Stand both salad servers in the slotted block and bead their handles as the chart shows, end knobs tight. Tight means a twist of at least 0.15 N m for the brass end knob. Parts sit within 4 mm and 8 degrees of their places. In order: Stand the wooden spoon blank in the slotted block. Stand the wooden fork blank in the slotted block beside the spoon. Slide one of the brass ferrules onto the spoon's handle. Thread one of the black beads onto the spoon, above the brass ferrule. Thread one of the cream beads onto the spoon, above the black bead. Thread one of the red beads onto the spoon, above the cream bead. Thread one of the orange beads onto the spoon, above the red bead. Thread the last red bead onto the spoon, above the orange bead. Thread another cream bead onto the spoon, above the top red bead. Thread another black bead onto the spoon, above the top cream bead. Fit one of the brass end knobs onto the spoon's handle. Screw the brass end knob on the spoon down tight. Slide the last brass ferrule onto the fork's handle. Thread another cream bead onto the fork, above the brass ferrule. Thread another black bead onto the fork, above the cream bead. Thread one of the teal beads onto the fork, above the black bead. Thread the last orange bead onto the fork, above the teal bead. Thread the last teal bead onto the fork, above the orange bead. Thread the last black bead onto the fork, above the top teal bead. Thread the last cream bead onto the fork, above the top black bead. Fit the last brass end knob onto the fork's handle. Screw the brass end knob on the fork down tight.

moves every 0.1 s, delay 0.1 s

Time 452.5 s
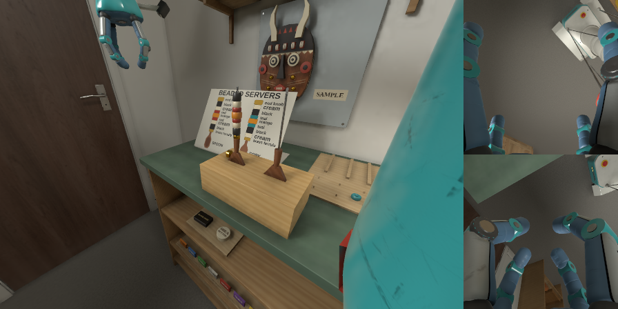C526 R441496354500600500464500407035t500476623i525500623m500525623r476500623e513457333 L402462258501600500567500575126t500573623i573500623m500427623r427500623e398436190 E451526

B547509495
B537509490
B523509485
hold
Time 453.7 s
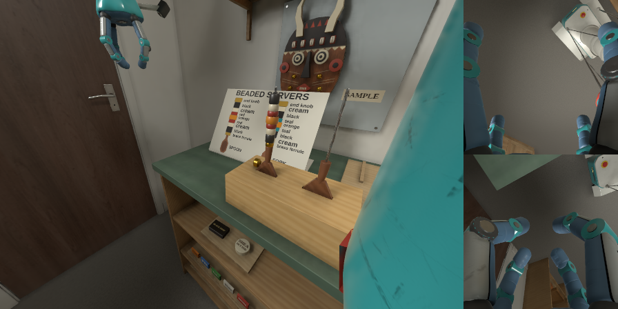C526 R441496354500600500464500407035t500476623i525500623m500525623r476500623e509457335 L403462258501600500567500575126t500573623i573500623m500427623r427500623e395436191 E451526

hold
R511501500498494499500t500501500i497500499m500498499r502500499 B500500500
R523502500497487499500t500504499i492500498m500493498r507500498
R532505502495482499500t500501499i497500499m500497499r503500499
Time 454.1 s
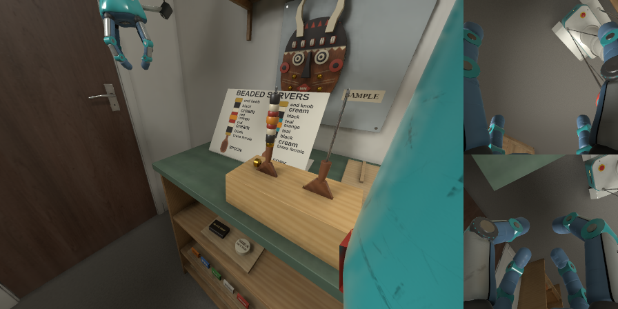C526 R446497354501600498473499404032t500477623i522500622m500523622r478500622e514458338 L402462258501600500567500575126t500573623i573500623m500427623r427500623e396436191 E451526

R538506503494479499500t500499501i501500501m500501501r499500501
R543508503493476499500t500498501i504500501
R546508503492474499500r497500501e542500514
R548508503491473500500
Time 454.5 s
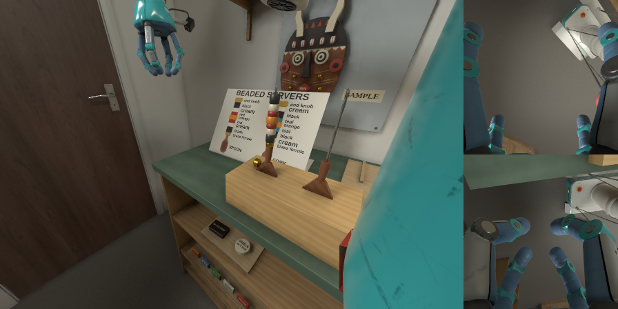C526 R461500355504599491502490400033t500476623i523500623m500523623r478500623e526460344 L403462258501600500567500575126t500573623i573500623m500427623r427500623e396436191 E451526

R547508502491473500500
R547509502490472501500
R547508503490472502500
R547509503490473503500
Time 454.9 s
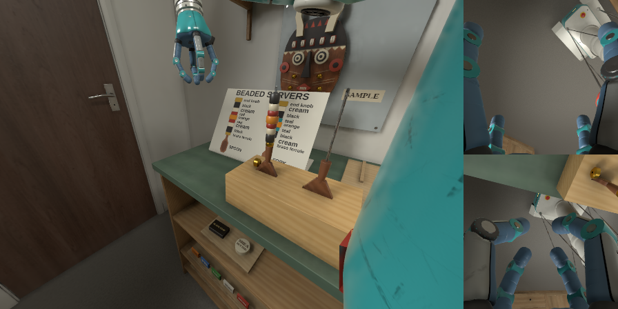C526 R481504356509598480542478412034t500476623i524500623m500524623r476500623e544462348 L402462258501600500567500575126t500573623i573500623m500427623r427500623e396436191 E451526

R546509502490474503500
R545513501490475504500
R542519498491477504500
R535528494492480504500
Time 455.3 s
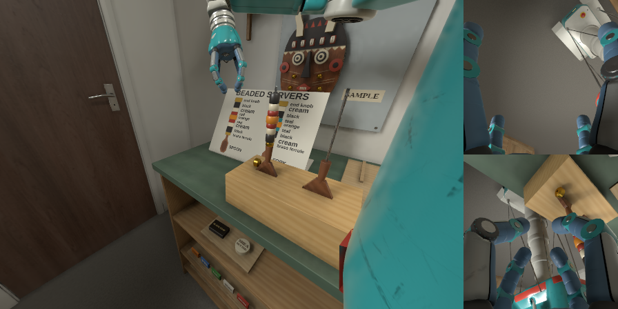C526 R503511356513594470575470441034t500476623i524500623m500524623r476500623e564465348 L403462258501600500567500575126t500573623i573500623m500427623r427500623e396436191 E451526

R527534490493484503500
R518539486495489502500
R512540485498494501500
R508537485499498501500
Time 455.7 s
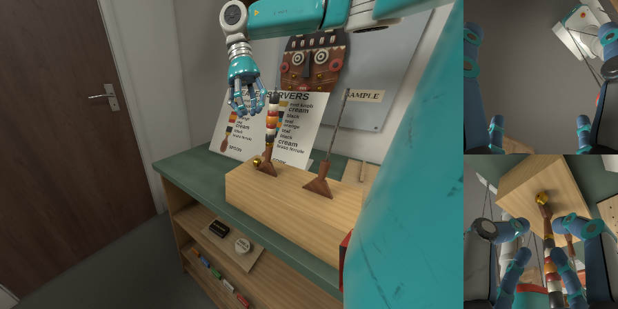C526 R511525352516593466585469457034t500476623i524500623m500524623r476500623e571469347 L403462258501600500567500575126t500573623i573500623m500427623r427500623e395436191 E451526

R506532487
R505525490
R504518492
R502509496
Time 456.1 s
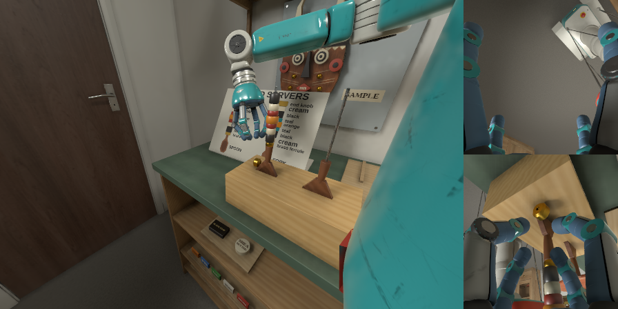C526 R514539346516592465586470458034t500476623i524500623m500524623r476500623e574474347 L403462258501600500567500575126t500573623i573500623m500427623r427500623e396436191 E451526

R501502498
hold
hold
R502505497
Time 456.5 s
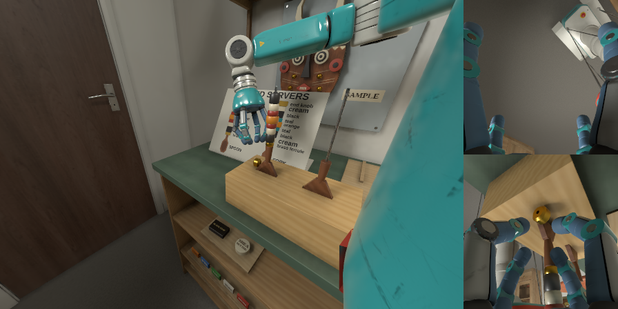C526 R514540346516592465585470458034t500476623i524500623m500524623r476500623e574474347 L403462258501600500567500575126t500573623i573500623m500427623r427500623e396436191 E451526

R504512493500499501500
R505517491
R505518491
R504517492e501504500
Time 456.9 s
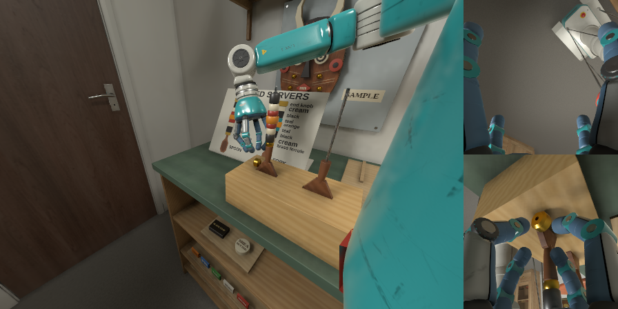C526 R516547343515593465586470459034t500476623i524500623m500524623r476500623e575476346 L403462258501600500567500575126t500573623i573500623m500427623r427500623e395436191 E451526

R504515493e500503500
R502512495
R502508496
R502503498
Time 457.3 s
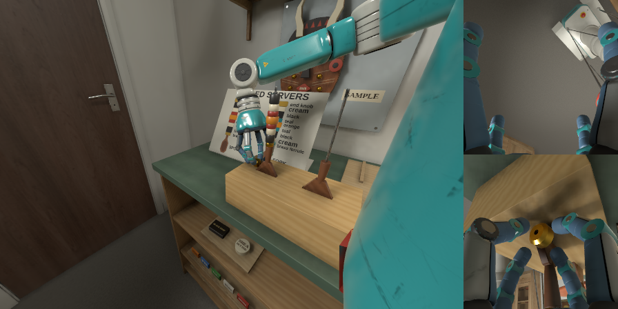C526 R516553341515593465586470459034t500476623i524500623m500524623r476500623e575478346 L403462258501600500567500575126t500573623i573500623m500427623r427500623e395436191 E451526

R501500499
R501500499
hold
Rt500503500i496500500m500496500r504500500
Rt500504500m500495500r505500500
Ri495500500m500495500
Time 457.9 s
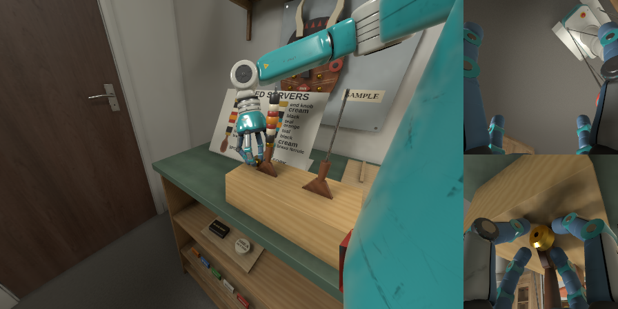C526 R517553341515593465586471459032t500477623i523500623m500523623r477500623e575478346 L403462258501600500567500575126t500573623i573500623m500427623r427500623e395436191 E451526

Rt500504500i495500500m500495500r505500500
Rt500504500i495500500m500495500r505500500
Ri495500500m500495500r505500500
Rt500504501i499500500m500495500r503500500
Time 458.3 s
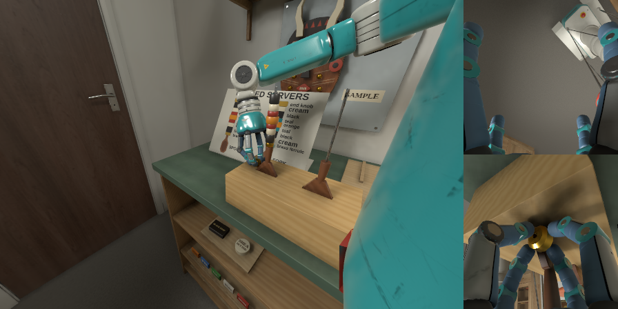C526 R517554340515593465586470459021t500483623i518500623m500517623r482500623e575478346 L402462258501600500567500575126t500573623i573500623m500427623r427500623e395436191 E451526

Rt500504501m500495500r500500499
Rt500501500i500500499m500494499r500500499
Rt500503498i491500497m500493497r508500497
Rt500508495i485500493m500488493r515500494
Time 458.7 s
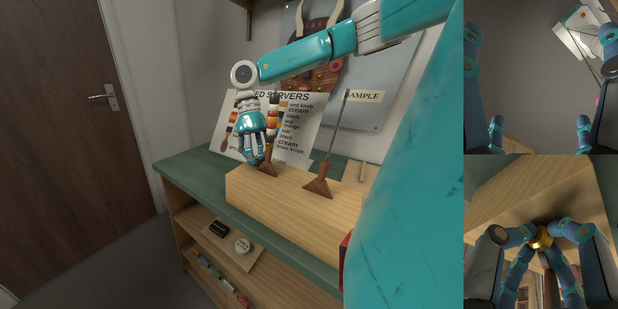C526 R517553341515593465586470459016t500485624i518500624m500514624r483500623e575478346 L403462258501600500567500575126t500573623i573500623m500427623r427500623e395436191 E451526

Rt500512494i481500491m500484490r519500491
Rt500511494
hold
hold
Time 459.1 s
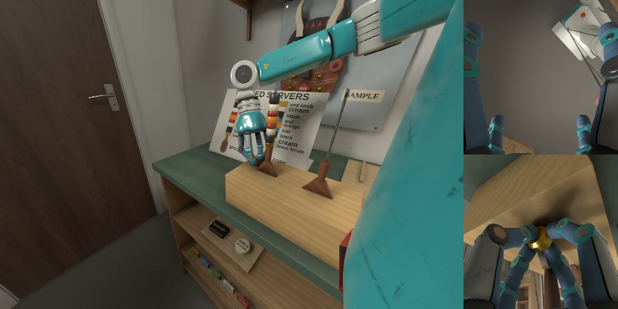C526 R517553340515593465586470459012t500486623i516500623m500512623r484500623e575478346 L403462258501600500567500575126t500573623i573500623m500427623r427500623e395436191 E451526

R499492502
R497485506
R492480511
R486478516502499500500
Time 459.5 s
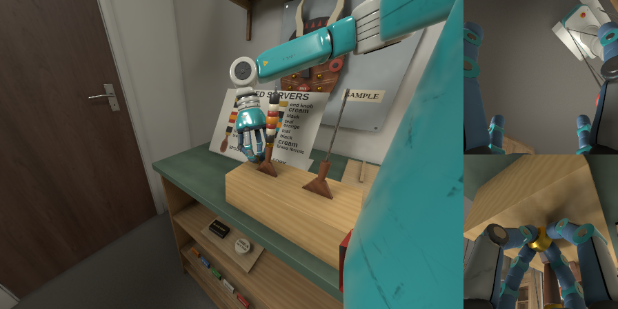C526 R516550342515593465586470459012t500487622i516500623m500512623r484500623e574477347 L403462258501600500567500575126t500573623i573500623m500427623r427500623e395436191 E451526

R479481522507499503500
R472487527512500506500
R468493529512501505500
R467498529510500504500
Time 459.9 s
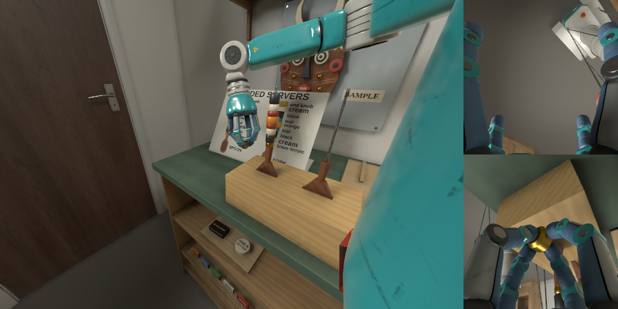C526 R505543353510597476588480456012t500487622i516500623m500512623r484500623e567477348 L403462258501600500567500575126t500573623i573500623m500427623r427500623e395436191 E451526

R468506528508500504500
R471515526508500504500
R480527518508500503500
R489537509507500503500
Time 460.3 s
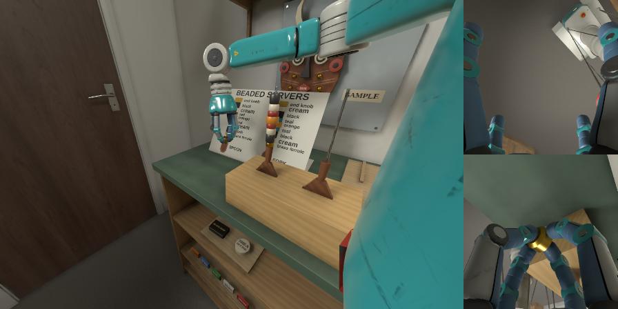C526 R492548365506599488588490454012t500487622i516500623m500512623r484500623e556482349 L403462258501600500567500575126t500573623i573500623m500427623r427500623e396436191 E451526

R496539503506500503500
R499535500506500503500
R501528499506500503500
R501521499505500502500
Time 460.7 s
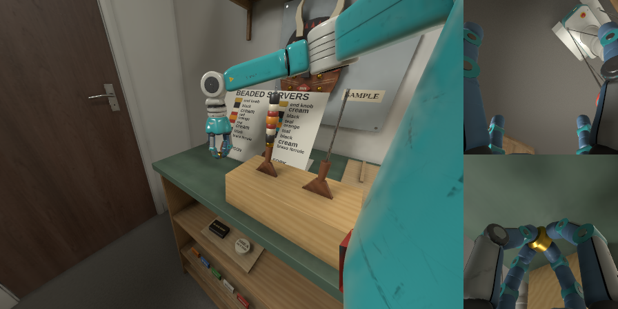C526 R490563367502600496588496453012t500487622i516500623m500512623r484500623e555488349 L402462258501600500567500575126t500573623i573500623m500427623r427500623e395436191 E451526

R501511500e501502499
R501503499501500501500
hold
hold
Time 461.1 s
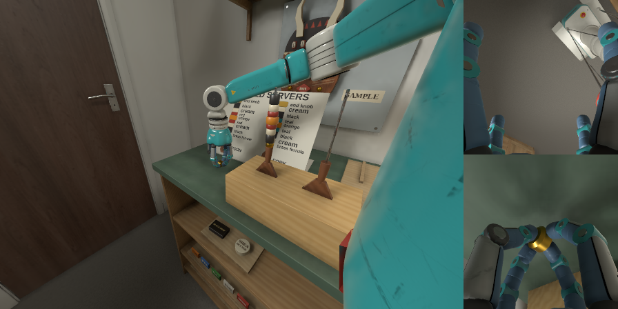C526 R490570367500600501589500454012t500487622i516500623m500512623r484500623e555490349 L403462258501600500567500575126t500573623i573500623m500427623r427500623e395436191 E451526

R501499500498492502500
R501499501496484504500
R502500501496479506500
R502500500496476507500
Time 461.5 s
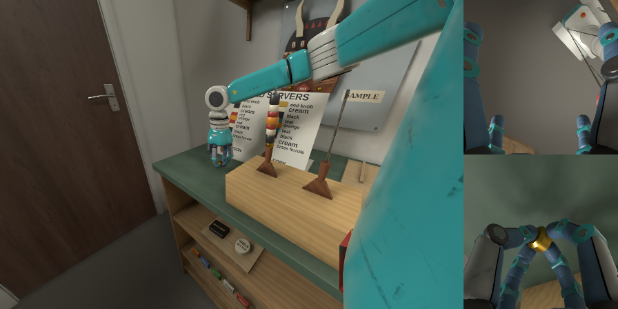C526 R490570367497600498593502464012t500487622i516500623m500512623r484500623e556491349 L403462258501600500567500575126t500573623i573500623m500427623r427500623e395437191 E451526

R501501500496474508500
R501501500496472509500
R502501500497471510500
R502501500497471511500
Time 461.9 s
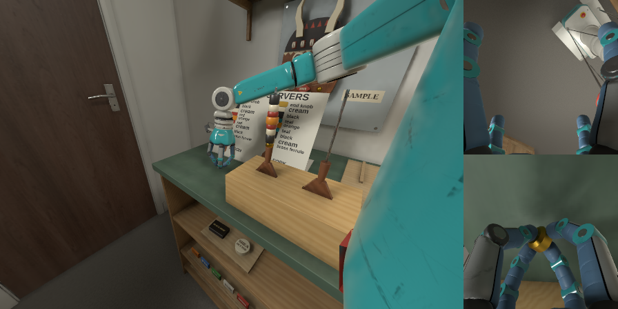C526 R490571367488599489599512501012t500487622i516500623m500512623r484500623e559492348 L402462258501600500567500575126t500573623i573500623m500427623r427500623e395437191 E451526

R502501501498472512500
R501501501499472512500
R501501500500474512500
R501500500500476512500
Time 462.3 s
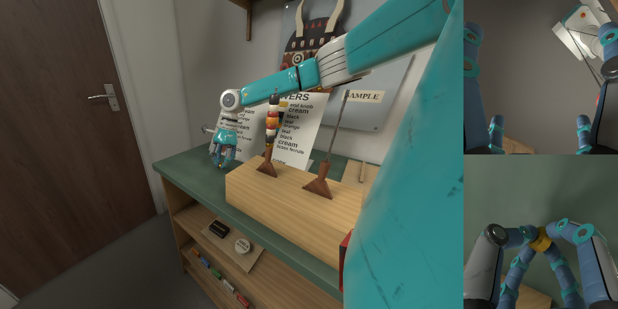C526 R490572368477595479584530545012t500487622i516500623m500512623r484500623e563496347 L403462258501600500567500575126t500573623i573500623m500427623r427500623e395437191 E451526

R502500500501478511500i483499491m499486492r518499490
R501501500501482509500
R501503499500490505500
R500505499500497502500
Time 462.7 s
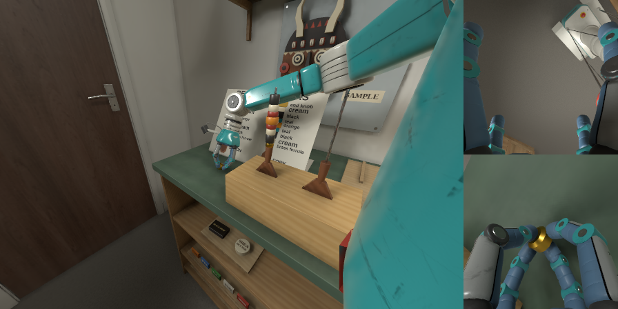C526 R491573368471592473564540566012t500487622i516500623m500512623r484500623e563498346 L403462258501600500567500575126t500573623i573500623m500427623r427500623e395437191 E451526

R500505500
R501504500
Ri483499492m499486492r518499491
R501500499
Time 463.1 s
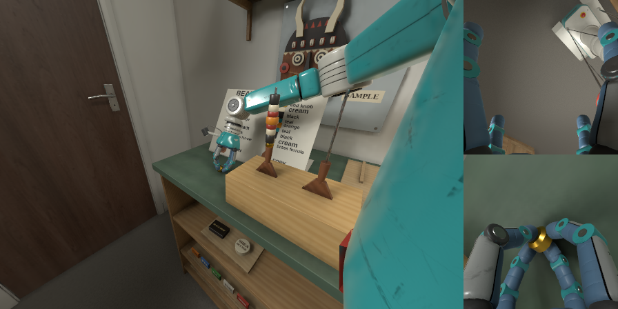C526 R491575368470591472562541567012t500487622i516500623m500512623r484500623e563500346 L403462258501600500567500575126t500573623i573500623m500427623r427500623e395437191 E451526

Ri483499492m499486493r518499491
Ri483499491m499486492r518499491
Ri483499491m499486492r518499491
Ri483499491m499486492r518499491
Rt500507496i487499494m499489495r514499494
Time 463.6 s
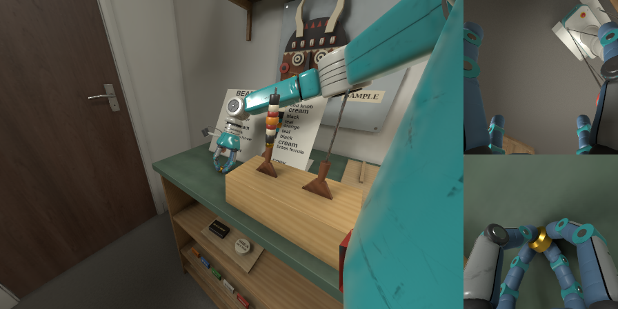C526 R491575368471591472562541567012t500487622i516500623m500512623r484500623e563500346 L403462258501600500567500575126t500573623i573500623m500427623r427500623e395437191 E451526

Rt500503499i495500498m500496498r505500498
Rt500499500i501500500m500501500r499500500
Rt500498500i502500500m500502500r498500500
Rt500497500i503500500m500503500r497500500
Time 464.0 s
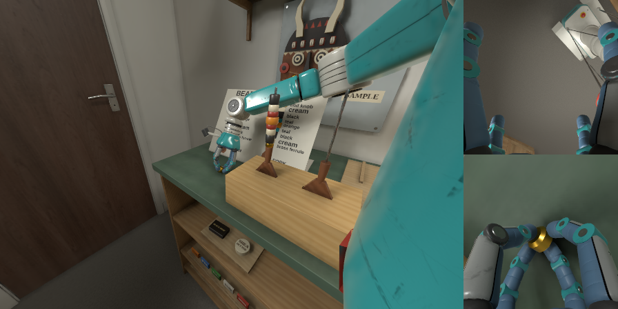C526 R491575368471591472562541567015t500485623i518500624m500513623r483500624e563500346 L403462258501600500567500575126t500573623i573500623m500427623r427500623e395437191 E451526

Rt500496500i504500500m500504500r496500500
Rt500487500i511500500m500514500r489500500
Rt500482500i516500499m500520500r484500499
hold
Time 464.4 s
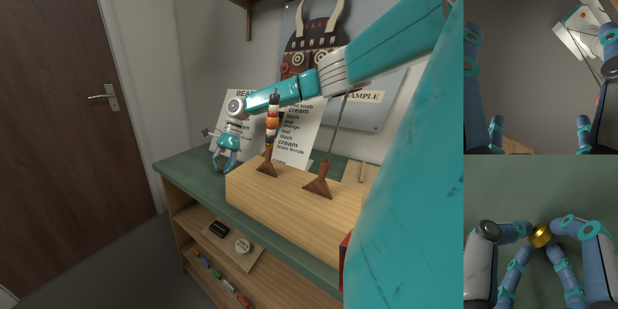C526 R491575368471591472562541567036t500473623i527500623m500523622r474500623e563500346 L403462258501600500567500575126t500573623i573500623m500427623r427500623e395437191 E451526

Ri509500500m500514501r491500500
R501500500m500513501
Rm500512501
Rm500513502r499500500
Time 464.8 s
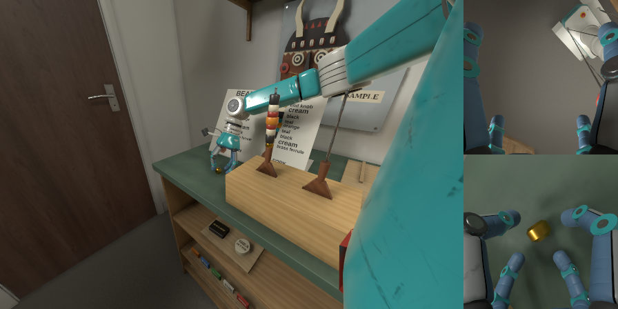C526 R490575368470591472562541567050t500465623i535500623m500529621r466500623e563500346 L403462258501600500567500575126t500573623i573500623m500427623r427500623e395437191 E451526

R502500501m500514503
R504500502m500514503
R505501503m500515503
R505501503m500515502
R506500504
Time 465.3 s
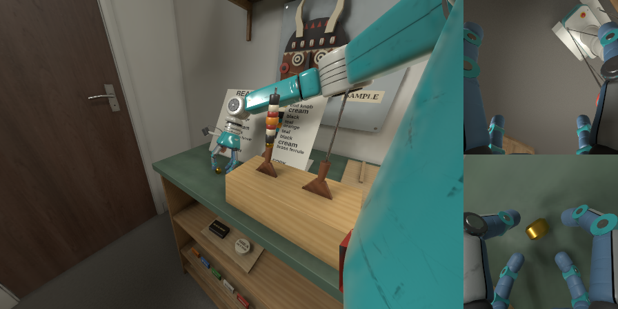C526 R491575368470591472562541567053t500465623i535500623m500532622r465500623e563500346 L403462258501600500567500575126t500573623i573500623m500427623r427500623e395437191 E451526

R506500504m500516502
R506500503
R505500503m500514502
R504499502m500513502
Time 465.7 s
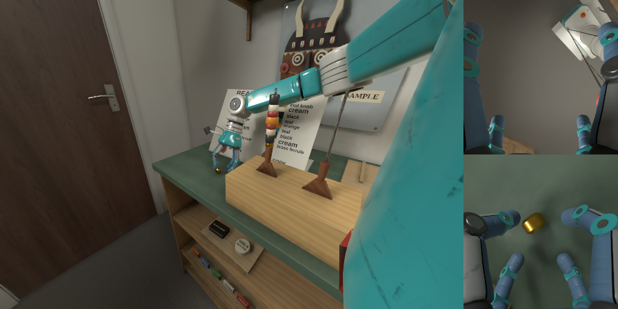C526 R493574370470591472562541567057t500465623i535500623m500536623r465500623e564499346 L403462258501600500567500575126t500573623i573500623m500427623r427500623e395437191 E451526

R503497501501500499500
R501494500505500495500
R499491498509500490500m500508501
R497488497513500487500m500499500
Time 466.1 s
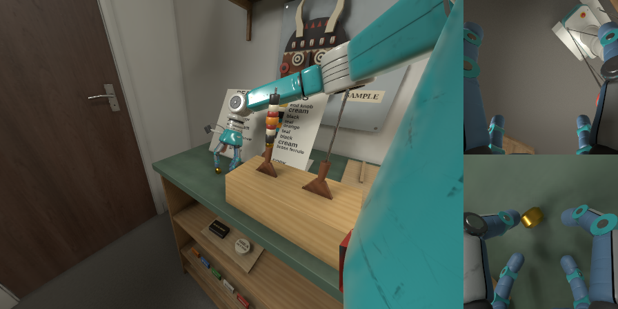C526 R493573370476594476564534569067t500465623i535500623m500546625r465500623e563496347 L403462258501600500567500575126t500573623i573500623m500427623r427500623e395437191 E451526

R498487496515500485500m500491499
R498487496514500486500m500489499
R497488497512500488500
R498492498507500493500m500495499
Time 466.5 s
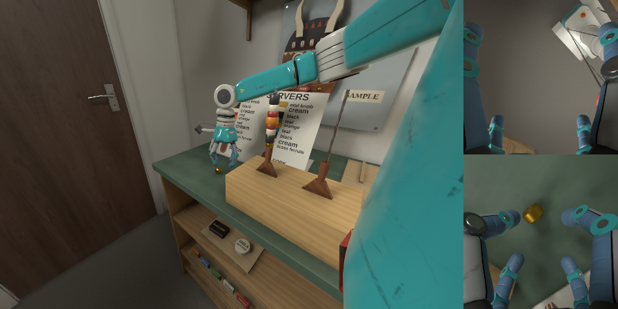C526 R492568369493600494568509573062t500465623i535500623m500540624r465500623e560491348 L403462258501600500567500575126t500573623i573500623m500427623r427500623e395437191 E451526

hold
hold
R501499500500500500500
R500500499
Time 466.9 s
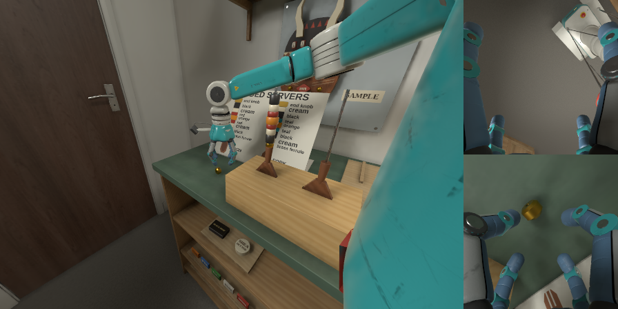C526 R492567369500600500568500573057t500465623i535500623m500535623r465500623e557490349 L403462258501600500567500575126t500573623i573500623m500427623r427500623e395437191 E451526

R499504499500504500500
R498509499500508500500
R498512499500508500500
R499513499501506500500
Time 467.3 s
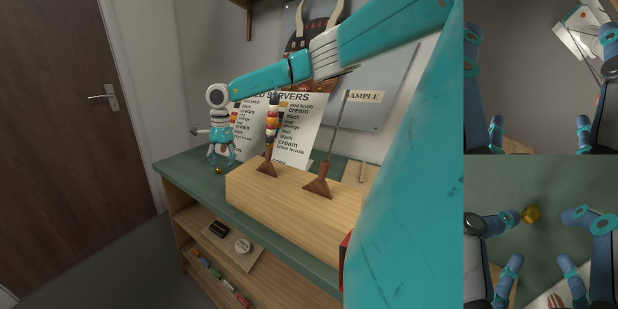C526 R491569369500600500572500569057t500465623i535500623m500535623r465500623e556491348 L403462258501600500567500575126t500573623i573500623m500427623r427500623e395437191 E451526

R501512499
R501509500
R502503501
R503499502
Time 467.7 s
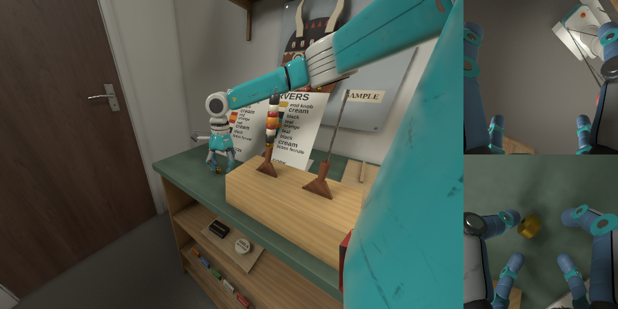C526 R491575369500600500576500565057t500465623i535500623m500535623r465500623e555494348 L403462258501600500567500575126t500573623i573500623m500427623r427500623e395437191 E451526

R504496502
R504495502
R504494502
R504494502
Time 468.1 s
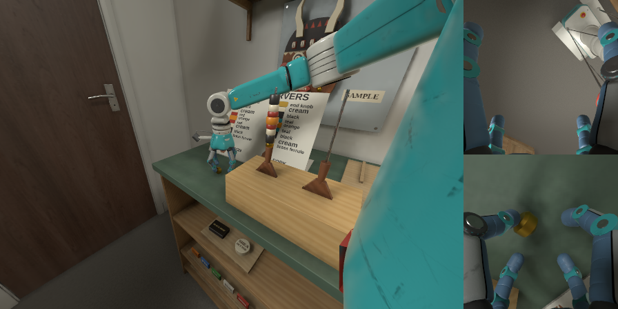C526 R492574370500600501576500565057t500465623i535500623m500535623r465500623e556494348 L403462258501600500567500575126t500573623i573500623m500427623r427500623e395437191 E451526

R504495503
R504496503
R505496503
R505496503
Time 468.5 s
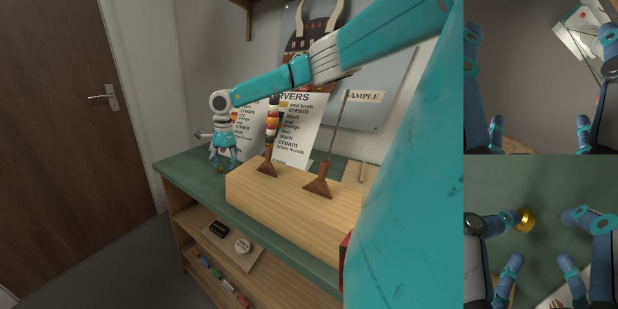C526 R494572371500600501576500565057t500465623i535500623m500535623r465500623e557493348 L403462258501600500567500575126t500573623i573500623m500427623r427500623e395437191 E451526

R505497503
R505498503
R504498503
R504497503
